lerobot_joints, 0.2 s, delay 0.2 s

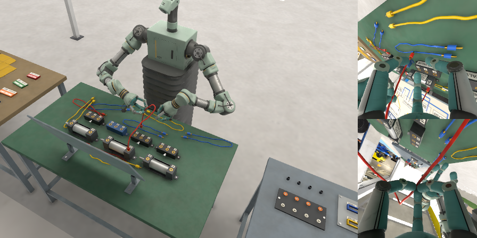R joints 42 30 -53 110 -107 54 40, 447 63 194, 7 94 -34, -100 7 0, 2, tips 0 -12 133, 6 5 132, -6 5 131. L joints 26 48 -38 134 91 -89 15, 380 124 120, 22 -57 -79, -23 76 -61, 40, tips 0 28 146, 24 -14 146, -24 -14 147. Torso joints 434. Base. Camera 1331 688 1234, -64 -29 -71, -46 88 6
{"right_j1.pos": 41.7, "right_j2.pos": 30.2, "right_j3.pos": -53.0, "right_j4.pos": 110.2, "right_j5.pos": -106.7, "right_j6.pos": 53.7, "right_j7.pos": 40.4, "right_grip.pos": 2, "right_thumb_x.pos": 0.0, "right_thumb_y.pos": -11.6, "right_thumb_z.pos": 133.3, "right_index_x.pos": 6.5, "right_index_y.pos": 4.9, "right_index_z.pos": 131.8, "right_middle_x.pos": -5.9, "right_middle_y.pos": 4.7, "right_middle_z.pos": 131.3, "left_j1.pos": 26.4, "left_j2.pos": 48.0, "left_j3.pos": -37.7, "left_j4.pos": 134.2, "left_j5.pos": 90.8, "left_j6.pos": -89.3, "left_j7.pos": 15.2, "left_grip.pos": 28, "left_thumb_x.pos": 0.0, "left_thumb_y.pos": 28.0, "left_thumb_z.pos": 146.1, "left_index_x.pos": 23.8, "left_index_y.pos": -14.1, "left_index_z.pos": 146.3, "left_middle_x.pos": -24.4, "left_middle_y.pos": -13.6, "left_middle_z.pos": 146.5, "t1.pos": 433.6, "forward.pos": 0.0, "left.pos": 0.0, "turn_left.pos": 0.0}

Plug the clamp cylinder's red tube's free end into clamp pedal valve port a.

{"right_j1.pos": 41.0, "right_j2.pos": 30.2, "right_j3.pos": -53.2, "right_j4.pos": 109.6, "right_j5.pos": -106.3, "right_j6.pos": 53.3, "right_j7.pos": 39.3, "right_grip.pos": 0, "right_thumb_x.pos": 0.0, "right_thumb_y.pos": -6.3, "right_thumb_z.pos": 129.5, "right_index_x.pos": 3.0, "right_index_y.pos": 1.8, "right_index_z.pos": 128.5, "right_middle_x.pos": -3.4, "right_middle_y.pos": 2.3, "right_middle_z.pos": 128.5, "left_j1.pos": 24.8, "left_j2.pos": 47.6, "left_j3.pos": -37.2, "left_j4.pos": 134.6, "left_j5.pos": 89.4, "left_j6.pos": -88.6, "left_j7.pos": 18.4, "left_grip.pos": 28, "left_thumb_x.pos": 0.0, "left_thumb_y.pos": 28.4, "left_thumb_z.pos": 146.1, "left_index_x.pos": 23.6, "left_index_y.pos": -13.5, "left_index_z.pos": 146.5, "left_middle_x.pos": -24.5, "left_middle_y.pos": -13.7, "left_middle_z.pos": 146.5, "t1.pos": 433.6, "forward.pos": 0.0, "left.pos": 0.0, "turn_left.pos": 0.0}
